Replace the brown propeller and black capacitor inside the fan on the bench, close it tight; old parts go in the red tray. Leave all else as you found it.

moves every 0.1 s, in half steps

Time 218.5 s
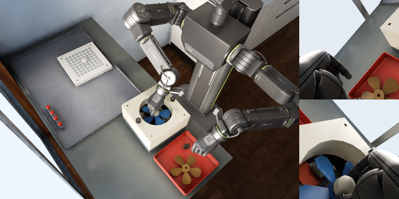C557 R520752394501600501426501432016t514520604i513559605m506538553r492536547l482535543e495675468 L562730341500600500588500547024t512486604i512435605m506463562r492466555l482467550e655692369

R501498503501652503500e605492411
R502498504501620503500t501515496i502486496e595488430
R502496504501576503500
hold
hold
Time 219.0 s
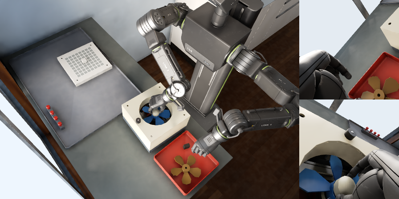C557 R520752394500600500401500489016t513519604i513558605m506538553r492536547l482535543e510673456 L562730341500600500588500547024t512486604i512435605m506463562r492466555l482467550e655692369

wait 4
R502498504
hold
hold
R502498504500496500500t501509498i501491498
R502498504500486500500t500502500i500498500e487506506
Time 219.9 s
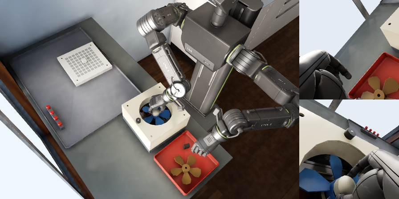C557 R520752394500600500401500489016t513520604i513559605m506538553r492536547l482535543e511673455 L561730341500600500588500547024t512486604i512435605m506463562r492466555l482467550e655692369

R500498504500448500500t500499500i500501500e455510526
R500498504500406500500t500498500
R500498504501372498500t500497500i501501500
R502500504499356497500t500497500e400524585
R502500504499352497500t499495500i500504500m500499502r500500501l500500501e398540591
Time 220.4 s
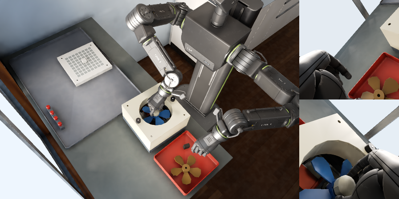C557 R520752394501600502431502428021t514516604i513563606m506537553r492536547l482535543e498674465 L561730341500600500588500547024t512486604i512435605m506463562r492466555l482467550e655692369

R502500504498350499500t499496500i500504500m500500505r500497503l501498502
R500498504498356499500m500500505r500498505l500498504
R498496503497362498500i500501500m500500505r500499503l500499503
R497496501497368498500m500500504r500500502
R497496501495374497500m499500504r500500502l500501503e464566527
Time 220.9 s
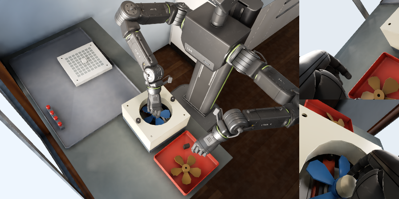C557 R520752395499600503520503402026t513513604i513566606m506537561r492534552l482533547e484681479 L562730341500600500588500547024t512486604i512435605m506463562r492466555l482467550e655693369

R498496499495376497500
R498496499496368495500m500500501r500500502l500500501
R500498500498360496500r500500502l500500501e505614456
R501498503499352494500r500500502l501499501
R502498504497362493500e549552417
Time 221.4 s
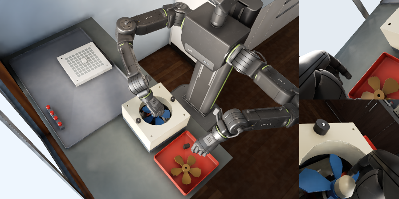C557 R520752394499600502590502456026t513513604i513566606m505537562r492534555l482533550e482700475 L561730341500600500588500547024t512486604i512435605m506463562r492466555l482467550e655693369

R504498505497402493500
R503496502498446496500
hold
R501498503
hold
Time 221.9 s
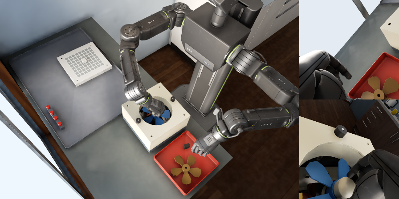C557 R520752394501600501599499487026t513513604i513566606m505537562r492534555l482533550e487704467 L561730341500600500588500547024t512486604i512435605m506463562r492466555l482467550e655693369

Rt500501500i500499500
Rt500507500i500493500
Rt500505500i500494500
Rt500506499i500494499
Rt501510498i501491498m500500497r500500498l500500498
Rt501515497i502487497
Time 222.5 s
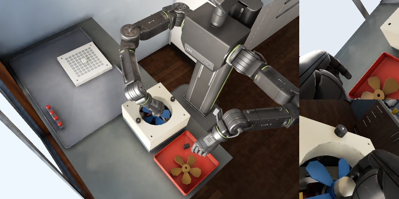C557 R520752394501600501599499487018t513518604i513559605m505537560r492534554l482533549e487704467 L561730341500600500588500547024t512486604i512435605m506463562r492466555l482467550e655693369

Rm500500497r500500497
R501498503499532502500t501516497i501487497m500500497l501500498
R501498503501578503500r500500498e465474554
R500498504501620503500m500500497r500500498l500500498
R500498504499640502500r500500498l500500498e468414572
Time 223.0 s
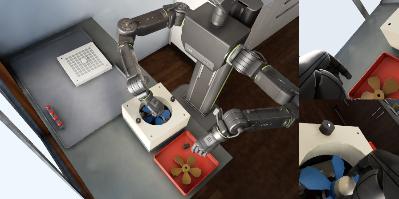C557 R520752394498600502586502448016t513519604i513559605m506537556r492533551l482533546e483700473 L562730341500600500588500547024t512486604i512435605m506463562r492466555l482467550e655693369

R501498503497638498500e495382549
R501498503497626498500m500500498r500500498l500501498
R501498503497614498500e571332489
R501498506498606499500e586352474
R500498507498602499500i502486496m500501498r499501499l500501499e564410475
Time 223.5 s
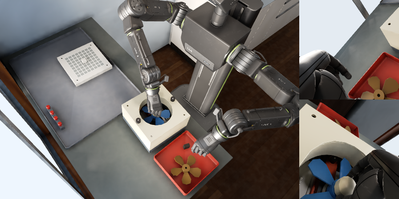C557 R520752394499600501520502402016t512519604i513560605m506537554r492533549l482534544e489673477 L562730341500600500588500547024t512486604i512435605m506463562r492466555l482467550e655693369

R500498504498600499500e525480480
R498498503498612499500e492540476
R497498501497628501500t503512497r500501499e488570459
R497498501497642501500
R499498502499650502500e564514415
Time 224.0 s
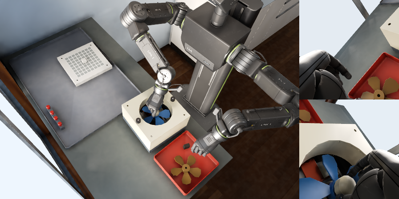C557 R520752394501600501451502413017t513520604i513560605m506538552r492535547l482535543e492676471 L561730341500600500588500547024t512486604i512435605m506463562r492466555l482467550e655692369

R501498503499654502500e593492408
R502498504500652504500e613478409
R501496506500620504500e598484430
R501496506500574504500
R501496506499534502500
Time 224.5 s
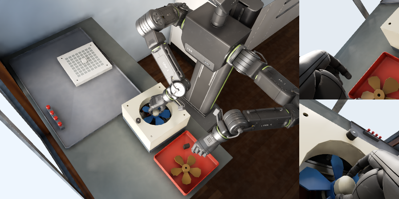C557 R520752394500600501401500487017t514519604i514559605m506538552r492535547l482535543e509673456 L562730341500600500588500547024t512486604i512435605m506463562r492466555l482467550e655692369

hold
hold
hold
R501500503500496500500t500509498i500491498r500501500
R501500503500486500500t500502500i500498500r500501500
R500500504500448500500t500499500i500501500r500499500e455512526
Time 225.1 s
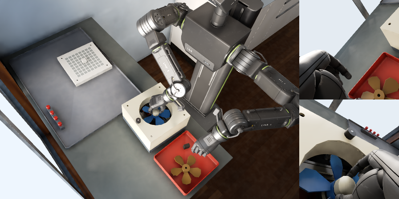C557 R520752394500600500401500488018t514519605i513560605m506538552r492535547l482535543e510673455 L562730341500600500588500547024t512486604i512435605m506463562r492466555l482467550e655692369

R500500504500404500500t500499500i501501500r500499500
R500498504499372497500t500498500i501501500
R501498503499356497500t500497500i500502500e400524585
R502498504498352499500t500496500i500503500
R502498504498350499500
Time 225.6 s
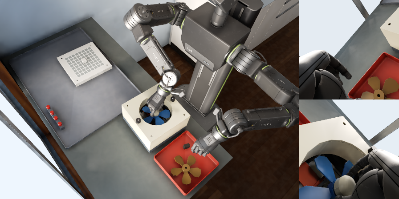C557 R520752394501600502438502421022t514515605i514564605m506538552r492534547l482535543e494675468 L561730341500600500588500547024t512486604i512435605m506463562r492466555l482467550e655693369

R500498504498356499500t500497500i500501500m500499502r500500501l500500501
R500498504498360499500t499499500i499501500m500499505r500499505l501498502
R499496502497368498500t499499500l500499504
R498496499495374497500m500500505l500499503e462570526
R498496496495376497500l500500502
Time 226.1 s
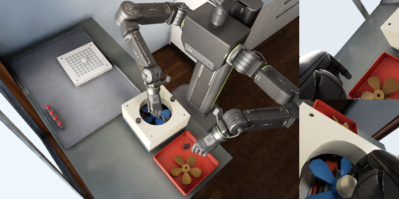C557 R520752395499600503520503402025t513513605i513565605m506537557r492533552l482533546e483683480 L562730341500600500588500547024t512486604i512435605m506463562r492466555l482467550e655693369

R498498499496368495500m500500503r500500502l501499502
R499498502498360496500m500500503
R501498503499352494500r500500502e530594431
R502496504497362493500l500500501e549552417
R505496503497402493500r500500501l500500501
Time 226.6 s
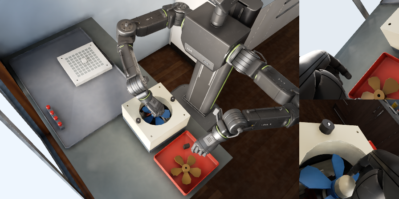C557 R520752394499600502593501465025t513513605i513565605m506537562r492533555l482532549e484703472 L561730341500600500588500547024t512486604i512435605m506463562r492466555l482467550e655692369

R505496503498446496500m500500501
Rl500500501
R500498504
R498500503
hold
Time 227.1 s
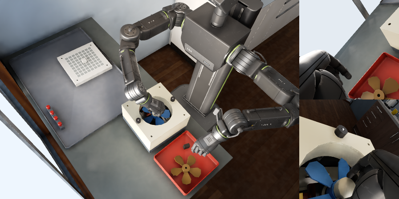C557 R520752394501600501599499487025t513513605i513565605m505537563r492533555l482532550e487704467 L561730341500600500588500547024t512486604i512435605m506463562r492466555l482467550e655693369

Rt500501500i500499500
Rt500505500i500494500
Ri500495500
Rt500505500i500495500
Rt500505500i500495500
Rt500502500i500498500
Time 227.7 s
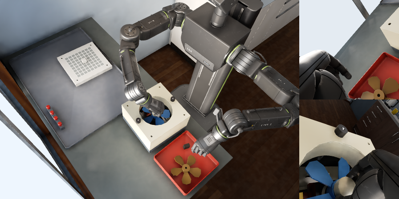C557 R520752394501600501599500487018t513518605i513560605m506537562r492534555l482533550e487704467 L562730341500600500588500547024t512486604i512435605m506463562r492466555l482467550e655693369

Rt500507498i501493498m500500498r500501499l500501499
Rt501513497i502487497m500500497r500500497l501500498
Rt501515496i502486496l501500498
R501498503499532502500t500515496i501485496m500500497r500500498l501500498
R501498503501578503500r500500498l500500498e465476554
R500498504501620503500i502485496m500500497r500500498l500500498e457446574
R500498504499640502500r500500498l500500498
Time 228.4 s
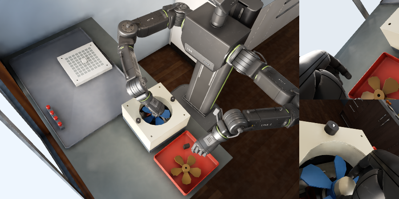C557 R520752394499600501590502457016t512519604i512559605m506537558r492533551l483533546e483700473 L562730341500600500588500547024t512486604i512435605m506463562r492466555l482467550e655693369

R501498503497638498500e494382551
R501498503497626498500t503514497m500500498r500500498l500501498e530350520
R501498503497614498500
R501498506498606499500e584354473
R500498507498602499500m500500498r500501499l500501499e561414475
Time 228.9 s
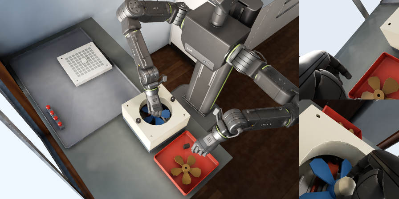C557 R520752394499600501526501403016t512519604i513558605m506537555r492533549l482534544e489673477 L562730341500600500588500547024t512486604i512435605m506463562r492466555l482467550e655692369

R500498507498600499500e521484482
R498498503497610501500e494538477
R498498503497628501500e502550456
R499498502497642501500m500501499r499501499l500501499
R501498503499652502500e567510415
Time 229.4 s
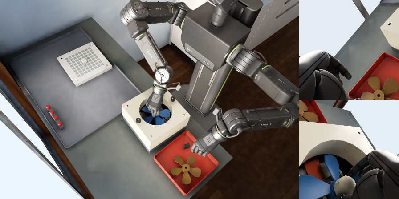C557 R520752394501600501451501413016t513520604i513559605m506537553r492535548l482535543e493674471 L561730341500600500588500547024t512486604i512435605m506463562r492466555l482467550e655692369

R501498503501654503500
R501496503501652503500e606492409
R501496506501620503500e595490430
R501496506501576503500
hold
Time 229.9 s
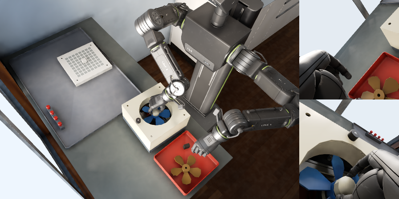C557 R520752394500600500401500485016t513519604i513559605m506538552r491535547l482535542e509673456 L562730341500600500588500547024t512486604i512435605m506463562r492466555l482467550e655693369

hold
hold
R502498504
R502498504500498500500t501510498i500490498r500501500
R502498504500494500500t500502500i500498500r500501500
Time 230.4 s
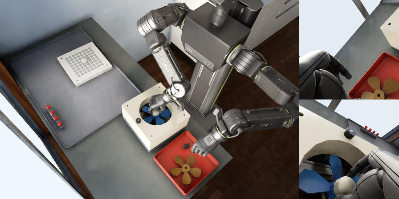C557 R520752394500600500400500490016t513519604i513559605m506538552r491535547l482535542e511673455 L561730341500600500588500547024t512486604i512435605m506463562r492466555l482467550e655693369

R502498504500478500500t500499500i500501500r500499500e480508509
R501500503500440500500t500498500i501501500r500499500e450510530
R501500503501398498500t500498500i501501500
R500500504499368497500t500497500i501501500
R501498506499356497500t500496500i500503500e396528588
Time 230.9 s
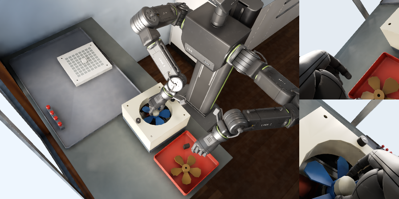C557 R520752394500600501414501448021t513516605i514562606m506538552r492535547l482535542e501673462 L562730341500600500588500547024t512486604i512435605m506463562r492466555l482467550e655692369

R501498506498350499500m500499502r500500502l500499501
R501498503498352499500t499498500i499502500m500499505r500499503l500498504
R500498504497358498500r500499506l500499503
R499498502497366498500m500500505l501499505
R499496502497372498500m500500505
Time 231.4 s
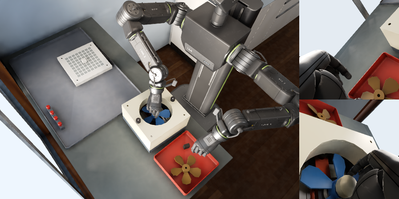C557 R520753395500600503496503400025t513513605i513565606m506537558r492534553l482534546e486680477 L561730341500600500588500547024t512486604i512435605m506463562r492466555l482467550e655692369

R498496499495378497500m500500504r500500502l500499503e466572519
R498496499495376497500r500500502
R498496499496368495500m500500501l500500501
R499498502498358496500e508608455
R501498503498350496500
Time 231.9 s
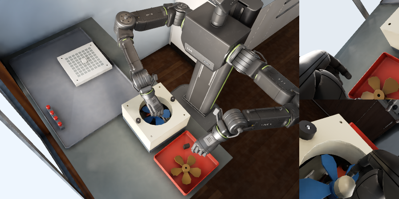C557 R520752394498600502574503432025t513513605i513565606m506537562r492534555l482533550e481697478 L561730341500600500588500547024t512486604i512435605m506463562r492466555l482467550e655693369

R502496504497364493500e549552417
R505496503497406493500
hold
hold
hold
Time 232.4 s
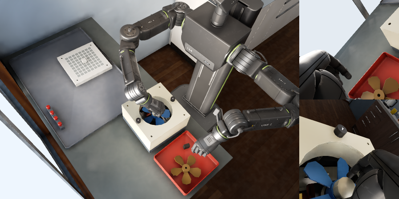C557 R520752394501600501599499487025t513513605i513565606m506537562r492534555l482533550e487704467 L562730341500600500588500547024t512486604i512435605m506463562r492466555l482467550e655692369

hold
Rt500502500i500498500
Rt500505500i500495500
Rt500505500i500495500
Rt500505500i500494500
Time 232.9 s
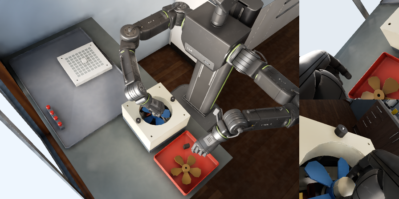C557 R520752394501600501599499487019t513517605i513560606m506537562r492534555l482533550e487704467 L562730341500600500588500547024t512486604i512435605m506463562r492466555l482467550e655692369

Rt500500499
Rt500505499i500495499
Rt501511498i501491497m500500498r500500498l500500498
Rt501515497i502486496m500500497l501500498
R501498503499502502500t501515497r500500497
R499498502499538502500t501516496i502486496m500500497l501500498
R499498502501582503500r500500498e465472554
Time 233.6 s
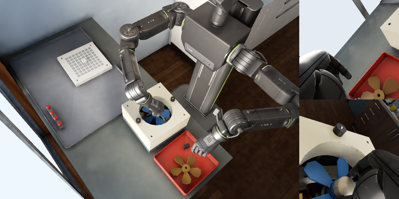C557 R520752394500600501598500479016t512519604i513558605m506537558r492534552l483533547e487704468 L562730341500600500588500547024t512486604i512435605m506463562r492466555l482467550e655692369

R498498503501622503500m500500497r500500498l500500498
R500498504500642500500r500500498l500500498e471406571
R501498506497636498500e497376548
R502498504497624498500t502514497m500500498r500500498l500501498
R502498504497610498500e572334487
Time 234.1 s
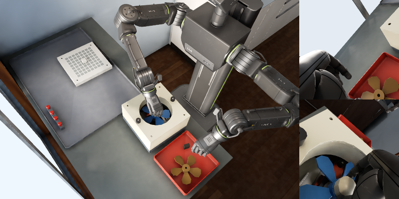C557 R520752394499600501545502411015t512519604i513558605m506537555r492533549l482534544e483686479 L561730341500600500588500547024t512486604i512435605m506463562r492466555l482467550e655693369

R501498506498602499500e585356472
R500498507498598499500t503515497m500501498r500501499l500501499e562412474
R500498507498598499500e525480480
R500498504497610501500e494538477
R498498503499628502500e491570459
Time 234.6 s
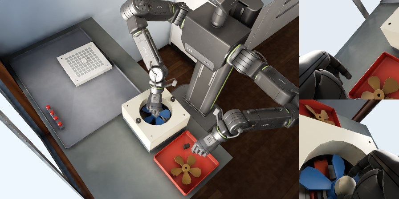C557 R520752394501600502477502403015t512521604i513559605m506538553r492534548l482535543e492670475 L562730341500600500588500547024t512486604i512435605m506463562r492466555l482467550e655692369

R499498502498642503500t504512497r500501499
R501498503499650502500e565514414
R501498503500652504500e593490408
R502498504500652504500e615478407
R502496504500620504500e599484428
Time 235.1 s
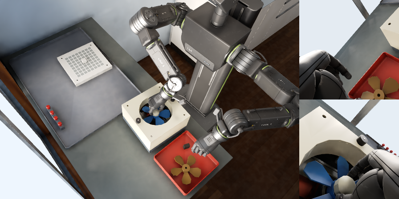C557 R520752394502600500409502458016t513520604i513559605m506538552r492535547l482535543e502674461 L562730341500600500588500547024t512486604i512435605m506463562r492466555l482467550e655692369

R502496504501576503500
hold
hold
hold
Rt500513497r499501500
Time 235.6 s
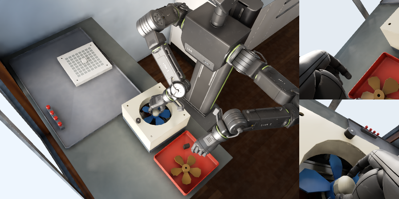C557 R520752394500600500401500490016t514520604i513559605m506538552r492535547l482535543e510673455 L561730341500600500588500547024t512486604i512435605m506463562r492466555l482467550e655692369

Rt500509498i501490498r500501500
R501498503500496500500t500502500i500498500r501500500
R500500504500480500500t500499500i500501500r500499500e483506508
R500500504500438500500t500498500i500501500e452508531
R500500504500398500500t500498500i500501500
R501498503498368499500t500497500i500501500
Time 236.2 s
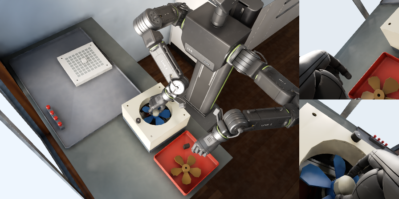C557 R520752394500600501406501465019t514518605i513561605m506538552r492535547l482535543e505673459 L562730341500600500588500547024t512486604i512435605m506463562r492466555l482467550e655692369

R502498504498356499500t500495500i500504500m500499502r500500502l500500501e397530586
R502498504498350499500t499495500i500505500m500500505r500498503l501498502
R501498506498352499500t499497500i500503500m500500506r500499505l500498504
R500500504498358499500t499499500m500500505r500500503l500499503
R498498503498366499500m500499504r500499502
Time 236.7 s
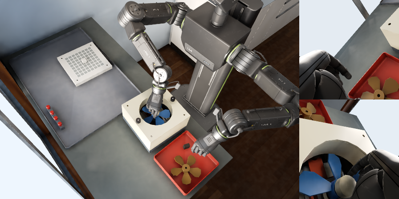C557 R520752394500600502478502403026t513512605i513566605m506537559r492534552l482533546e487678475 L561730341500600500588500547024t512486604i512435605m506463562r492466555l482467550e655692369

R497498501497372498500m500499503r500500502l500500501
R498496499497378498500m499500502l500500501
R498496499496376495500r500500502l500500501e470600507
R498498499498368496500m500500501l500500501
R499498502498358496500r500500501l501500501
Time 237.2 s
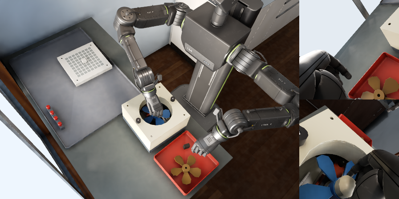C557 R520752394498600502559503420026t513512605i513566605m505537562r492533554l482533548e481692479 L561730341500600500588500547024t512486604i512435605m506463562r492466555l482467550e655692369

R503498502496350495500r500501501l501500502e533590426
R502496504497366493500e548550419
R505496503497406493500
R502496504
hold
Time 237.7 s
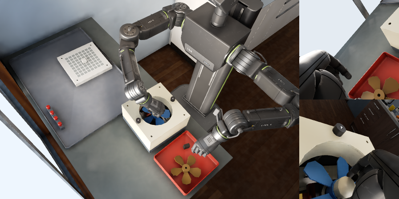C557 R520752394501600501599499485026t513512605i513566605m505536562r492534555l482533550e487703468 L562730341500600500588500547024t512486604i512435605m506463562r492466555l482467550e655693369

hold
hold
Rt500502500i500498500
Rt500507500i500493500
Rt500502500i500496500
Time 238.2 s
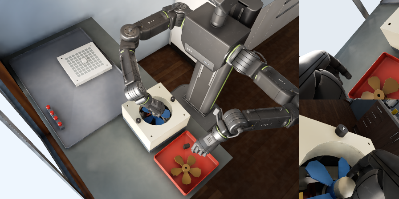C557 R520752394501600500599499487022t513515605i513563606m505536562r492534555l482533550e487704467 L562730341500600500588500547024t512486604i512435605m506463562r492466555l482467550e655693369

Rt500507499i500494499m500500499r500500499
Rt501512498i501489498m500500497r500500497l500500498
Rt501516496i502485496
R501498503500502500500m500500497
R501498503501534503500t501515496i501486496m500500497r500500498l501500498
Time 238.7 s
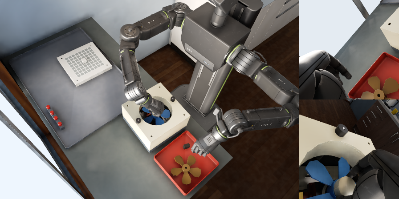C557 R520752394501600501599499487016t512519604i513558605m505537559r492534553l482533548e487703467 L561730341500600500588500547024t512486604i512435605m506463562r492466555l482467550e655693369

R501498503501574503500t502515497r500500498
R501498503499610502500m500500497r500500498l500500498e458458568
R501498503497626501500
R501498503498630499500m500500498r500500498l500500498e488396552
R501498503497626498500
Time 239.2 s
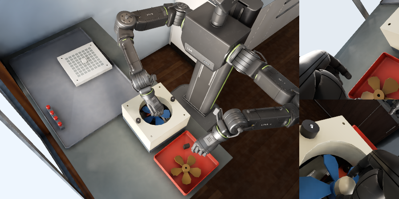C557 R520752394499600501564502423016t513519604i512559605m506537555r492534550l482533545e481694478 L561730341500600500588500547024t512486604i512435605m506463562r492466555l482467550e655692369

R501498503497618498500t500514497m500501498r500500498l500501498
R501498506497610498500e563366484
R500498507499604497500e546422480
R500498504499610497500r499501499l500501499e530472476
R498498503498622499500e510524466
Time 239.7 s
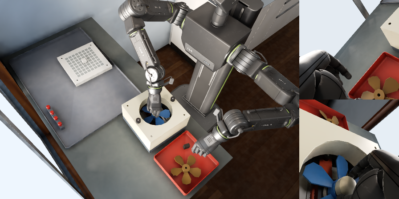C557 R520752394500600502494502400016t512520604i512560605m506538553r492534548l482535543e490673477 L562730341500600500588500547024t512486604i512435605m506463562r492466555l482467550e655692369

R499498502497632501500e513542451
R499498502498638503500
R499498502498638503500r500501499e565504418
R501498503499638502500e591480414
R501498503501638503500
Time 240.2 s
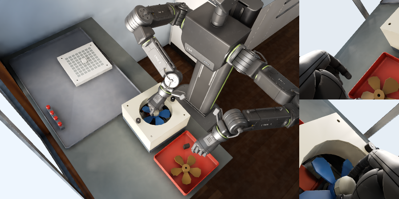C557 R520752394501600501417501444016t512520604i512559605m506538553r491535547l482535543e497675465 L562730341500600500588500547024t512486604i512435605m506463562r492466555l482467550e655692369

R500498504501634503500e612478422
R501498506501604503500e595480442
R501498506499562502500
R502498504499528502500t506514497r500501500
R501498506
